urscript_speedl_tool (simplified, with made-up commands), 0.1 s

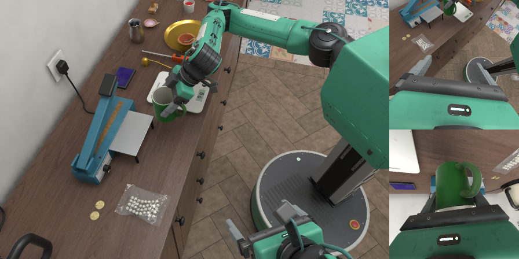R -102 736 600, -63 77 -13, 19 -1 -98, 79. L 125 573 181, -25 68 69, 95 1 33, 110. Camera 890, 0 83 56, 100 0 0

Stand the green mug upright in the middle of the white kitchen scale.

right: speedl(in_tool([0.052, -0.234, -0.041, 0.06, 0.01, 0.02]), a=5)
right: rq_move(95)
left: speedl(in_tool([0.003, -0.001, 0.003, 0.00, 0.00, 0.00]), a=5)
left: rq_move(0)
